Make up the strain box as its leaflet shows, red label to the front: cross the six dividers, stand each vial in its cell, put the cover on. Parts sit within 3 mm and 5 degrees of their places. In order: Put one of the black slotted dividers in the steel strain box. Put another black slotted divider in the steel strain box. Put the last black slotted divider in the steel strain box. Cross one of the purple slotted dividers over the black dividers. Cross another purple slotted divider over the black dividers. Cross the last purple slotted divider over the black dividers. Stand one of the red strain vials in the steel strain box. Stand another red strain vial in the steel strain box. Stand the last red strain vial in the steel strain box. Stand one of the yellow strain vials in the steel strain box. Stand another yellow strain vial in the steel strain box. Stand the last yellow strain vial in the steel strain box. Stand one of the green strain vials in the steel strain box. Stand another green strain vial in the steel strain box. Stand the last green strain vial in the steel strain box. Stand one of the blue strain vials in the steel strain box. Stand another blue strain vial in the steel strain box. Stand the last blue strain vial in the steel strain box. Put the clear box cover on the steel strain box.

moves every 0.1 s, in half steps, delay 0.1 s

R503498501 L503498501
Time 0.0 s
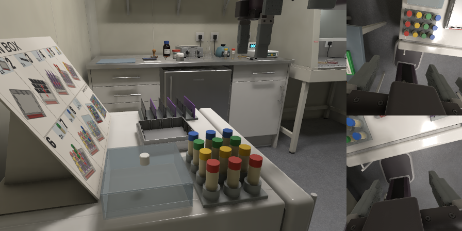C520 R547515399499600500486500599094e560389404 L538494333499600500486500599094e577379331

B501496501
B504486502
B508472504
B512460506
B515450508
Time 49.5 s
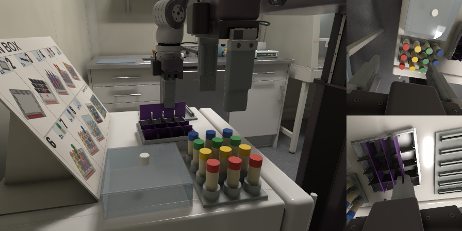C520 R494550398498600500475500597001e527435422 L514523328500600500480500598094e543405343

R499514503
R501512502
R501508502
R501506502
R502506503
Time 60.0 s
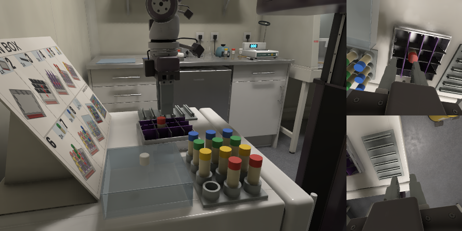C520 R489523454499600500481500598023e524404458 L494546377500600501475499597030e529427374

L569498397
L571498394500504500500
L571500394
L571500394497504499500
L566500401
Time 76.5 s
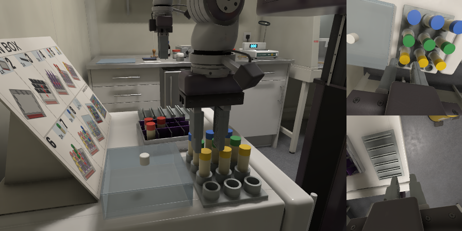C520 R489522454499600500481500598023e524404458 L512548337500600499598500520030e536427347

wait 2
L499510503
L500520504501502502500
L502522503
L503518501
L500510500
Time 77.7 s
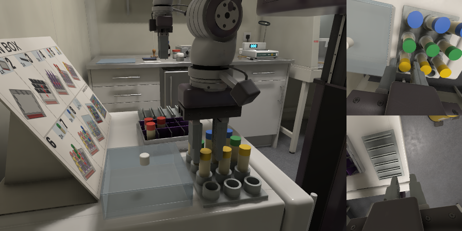C520 R489522454499600500481500598023e524404458 L512554338499600500598501520020e535432347

hold
L502496499
L502482499
L503464501
L501440502
L499422503500498500500
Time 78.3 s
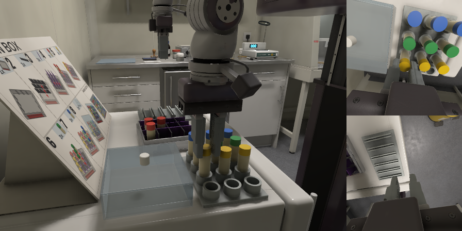C520 R489523454499600500481500598023e524404458 L512550338499600500598501520020e536428347

L495424515500490500500
L486442532500482500500
L473468556501466497500
L462490577501452497500
L451502597502440499500
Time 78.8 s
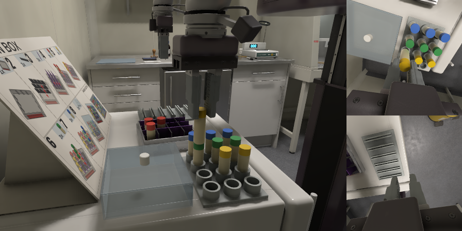C520 R489522454499600500481500598023e524404458 L507534346500600499593501538020e536415357

L444502609501434502500
L449502608501434502500
L454502598503440501500
L466502572503454501500
L478502544503470501500
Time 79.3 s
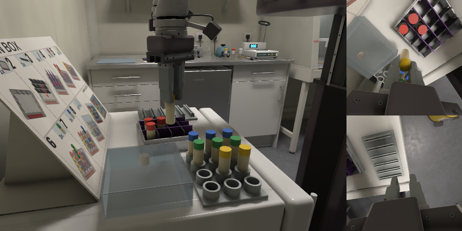C520 R489523454499600500481500598023e524404458 L494535373500600500558500581020e531420374

L491502520
L499504505501496502500
hold
hold
hold
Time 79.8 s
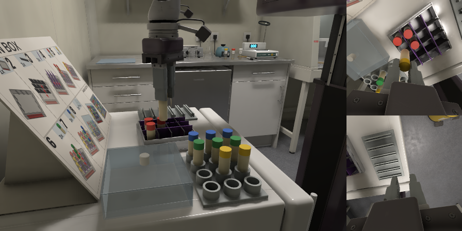C520 R489522454499600500481500598023e524404458 L492536377500600501550500586020e531421376

L502516499
L502536499498500501500
L503554498
L504560500
L503554501
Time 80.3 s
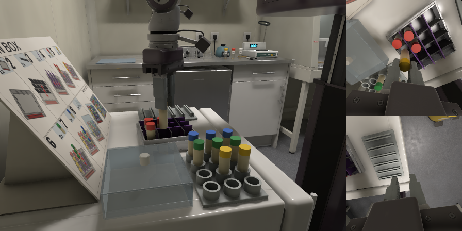C520 R489523454499600500481500598023e524404458 L492545376500600500550500586020e529430376

L503542501
L503528501
L502516499
L502508499500500500500
L502504499
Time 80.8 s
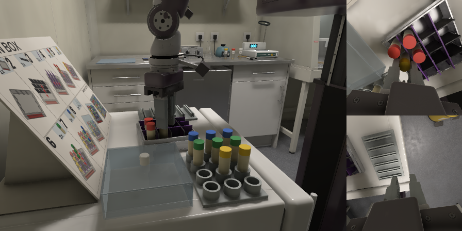C520 R489522454499600500481500598023e524404458 L492554376499600500550500586020e528438376

hold
hold
L503500501500500500510
hold
hold
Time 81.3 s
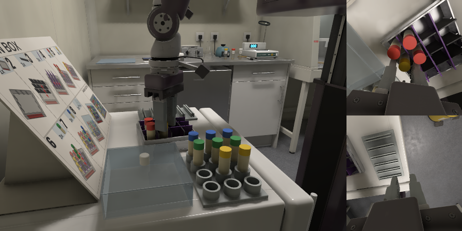C520 R489523454499600500481500598023e524404458 L492555377500600500550500586030e528438376

hold
L502490499
L502476499
L502462496500498500500
L508456493500496500500
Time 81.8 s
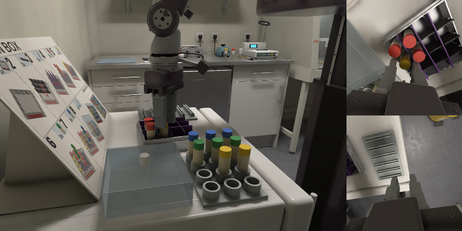C520 R489523454499600500481500598023e524404458 L492551376499600500550500587030e529434376

L520464479500488500500
L536480459500476500500
L551494438500464500500
L567498422500454500500
L577498411500446500500
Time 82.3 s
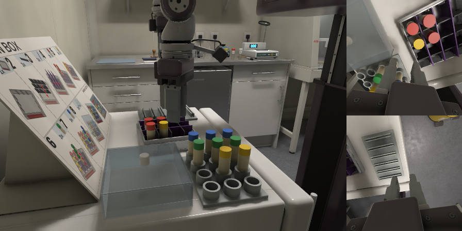C520 R489523454499600500481500598023e524404458 L503546364499600500526500596030e532425367

L579498407500444500500
L575500415499448498500
L564500428499456498500
L546504449499468498500
L528512469499480498500
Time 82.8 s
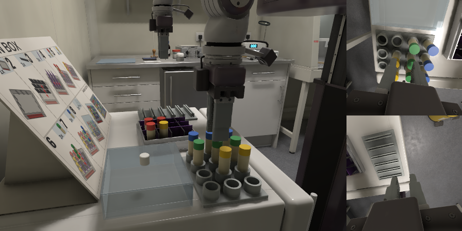C520 R489522454499600500481500598023e524404458 L520546343499600500484500599030e538422350

L513514487
L505508497
hold
hold
L502508499499498503500
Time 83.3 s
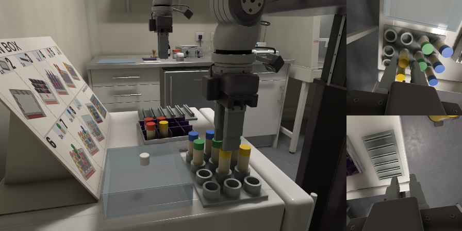C520 R489522454499600500481500598023e524404458 L521549341500600500481500598030e538424348

L503518498
L502520499500498500500
L500516500
L500510500
L503504501501500502486
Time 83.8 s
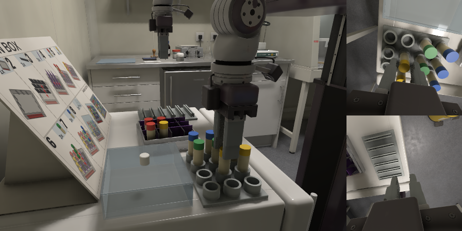C520 R489523454499600500481500598023e524404458 L521553341500600500479500598030e537429348

hold
hold
hold
L501496502
L501484502
L501466502
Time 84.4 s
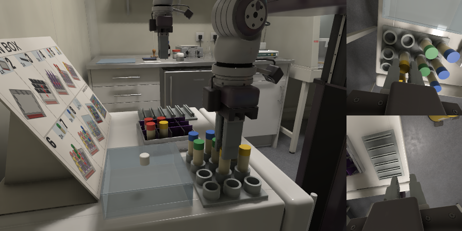C520 R489522454499600500481500598023e524404458 L521553341499600500479500598020e538428348

L503438501
L499420503
L494424513499500498500
L485442530
L469470554499498498500
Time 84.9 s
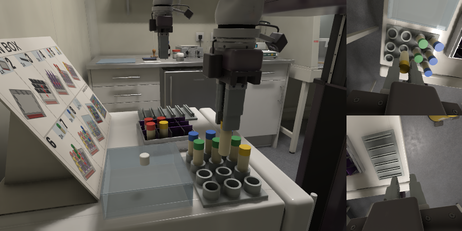C520 R489522454499600500481500598023e524404458 L520536343499600499479500598020e541412352

L453492577500496500500
L443502595502496499500
L438502606503496501500
L441502604503494501500
L446502596
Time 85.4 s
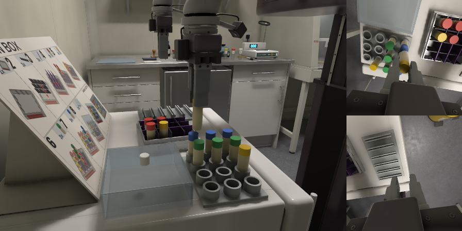C520 R489523454499600500481500598023e524404458 L506535366500600499476501597020e535415371

L461502571
L476502545501498502500
L489502521
L497504507
L503504501
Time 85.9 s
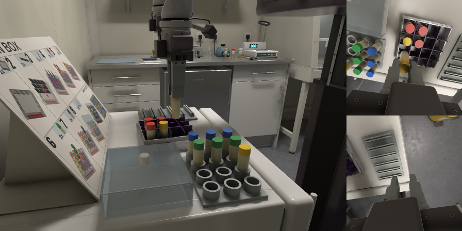C520 R489523454499600500481500598023e524404458 L499536379499600500474500596020e533418378

hold
hold
hold
L502516499
L502536499
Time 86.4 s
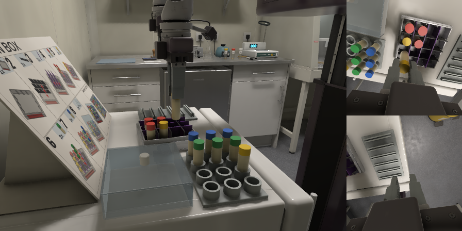C520 R489522454499600500481500598023e524404458 L499537379500600500474500596020e532419378

L503552498
L502558499
L503554501
L504544500
L504530500
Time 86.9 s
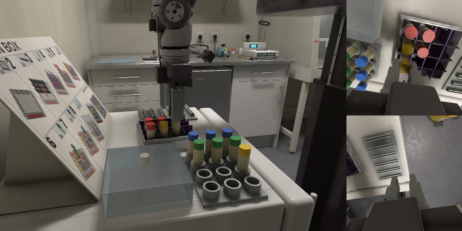C520 R489523454499600500481500598023e524404458 L499552379500600500474500596020e530432378

L502516499
L502508499
L502504499
hold
hold
L503500501500502500510
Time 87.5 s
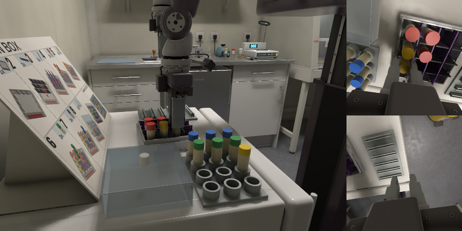C520 R489522454499600500481500598023e524404458 L499554379499600500474500596020e529435378

hold
hold
hold
L502490499
L502474499
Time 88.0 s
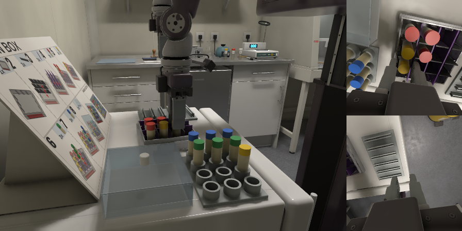C520 R489523454499600500481500598023e524404458 L499555379500600500475500597030e529435378

L505462497
L509456492
L521464478
L539482456500502500500
L557496435
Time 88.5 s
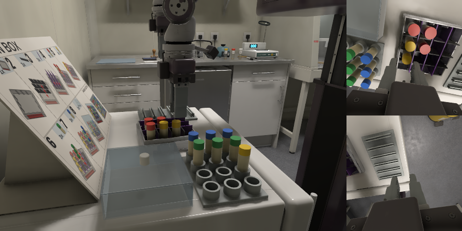C520 R489523454499600500481500598023e524404458 L502546376499600500475500597030e532425374

L572498419502504499500
L583498410500504500500
L587500408500504500500
L580500416499504498500
L570500427499504498500
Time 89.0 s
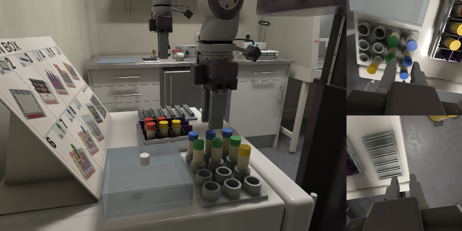C520 R489522454499600500481500598023e524404458 L521546353499600500478499598030e538421355

L552504447
L530512468500502500500
L514514484
L506508494
hold
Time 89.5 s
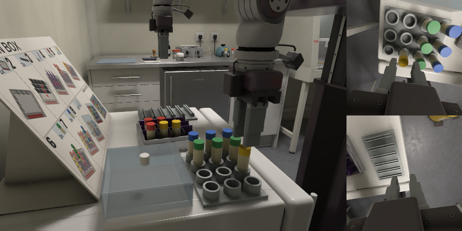C520 R489522454499600500481500598023e524404458 L531548343499600500480500598030e540422347

hold
hold
Re498502501 L501508502e504512502
Re497502502 L501520502e504522502
L501522502
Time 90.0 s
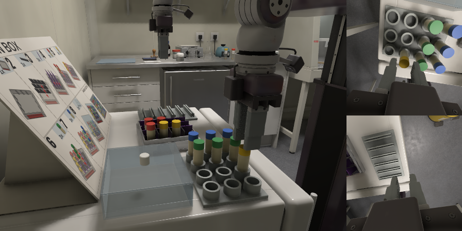C520 R489523454499600500481500598023e524404458 L531551343500600500480500598030e541425347

L500516500
L500510500
L503504501500498500486
L503500501
hold
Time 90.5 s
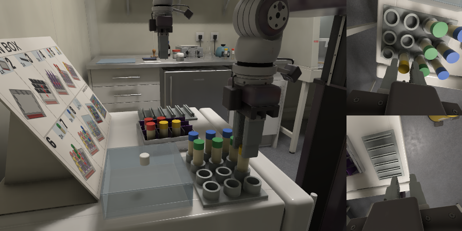C520 R489522454499600500481500598023e524404458 L531553343500600500479500598020e540428347

hold
L503496501
L503482501
L501464502
L500438500
L499420503
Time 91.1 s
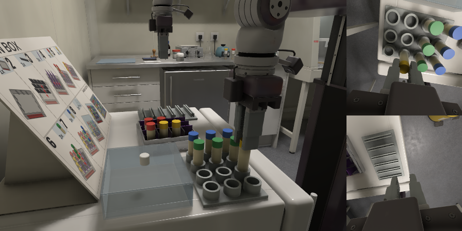C520 R489523454499600500481500598023e524404458 L531546343499600500479500598020e542421348

L492424514
L481444530
L466470556500498500500
L451492577
L439502596502496499500
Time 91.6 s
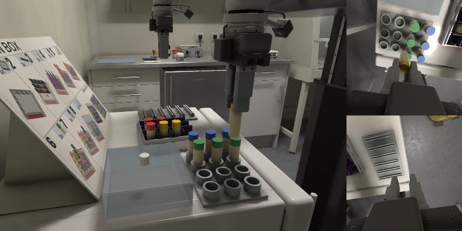C520 R489522454499600500481500598023e524404458 L524534354499600499478501598020e542410359

L433502606502496499500
L435502605501496502500
L442502596502496503500
L458502573503496501500
L474502546503498501500
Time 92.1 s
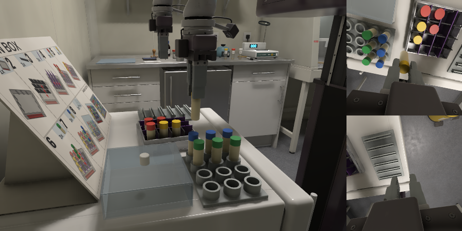C520 R489523454499600500481500598023e524404458 L508535379500600499474501597020e536414378

L487504522
L496504505
hold
L502500499
L503500501
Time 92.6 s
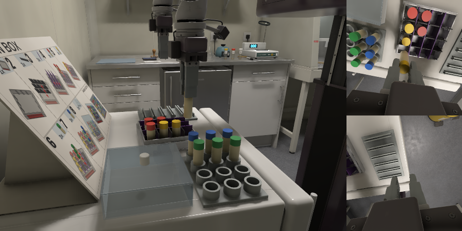C520 R489522454499600500481500598023e524404458 L506536381499600500474499597020e536416379

hold
hold
hold
L503516498
L503536498
L504552500
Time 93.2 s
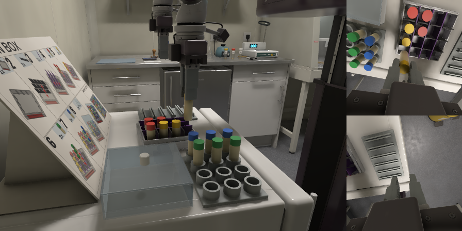C520 R489522454499600500481500598023e524404458 L507540381500600500474500597020e534419379

L503558501
L502554499
L502544499501500502500
L504528500
L504516500
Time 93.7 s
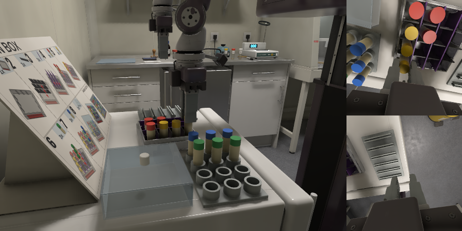C520 R489523454499600500481500598023e524404458 L507553381500600501474499597020e532431379

L502508499
L500504500
hold
hold
L502500499500500500510
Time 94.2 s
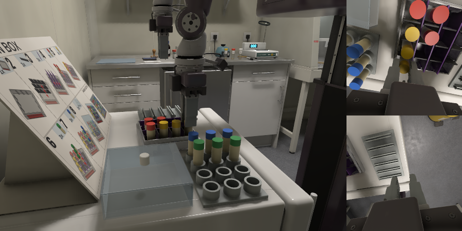C520 R489522454499600500481500598023e524404458 L507554381500600501474499597020e531432379

hold
hold
hold
L503490501
L503474501
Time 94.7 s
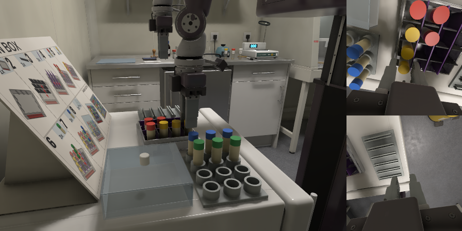C520 R489523454499600500481500598023e524404458 L507554381500600501474499597030e531432379

L502462496500504500500
L502456492500512500500
L502466480500528500500
L504482465500550500500
L508494451500568500500
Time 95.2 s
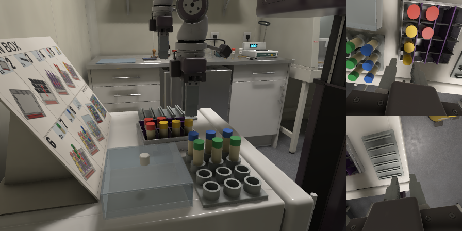C520 R489523454499600500481500598023e524404458 L507546377499600501495499600030e533424376

L508498444500582500500
L509500438500588500500
L509500438498590501500
L509500438498590501500
L509500438498590501500
